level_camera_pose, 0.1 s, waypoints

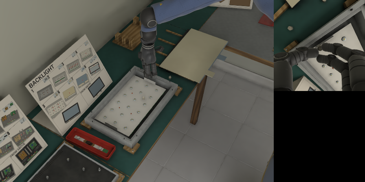R 58 1229 1262, 1 100 0, 32 0 -95, 0, tips 0 -13 158, 15 14 161, -15 4 157. Base. Camera 1304, 0 74 68, 100 0 0
R514807566501600500532500405000t500500500i500500500m500500500 B500500500

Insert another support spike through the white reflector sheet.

R506807557501600500499500400000t500506496i500490495
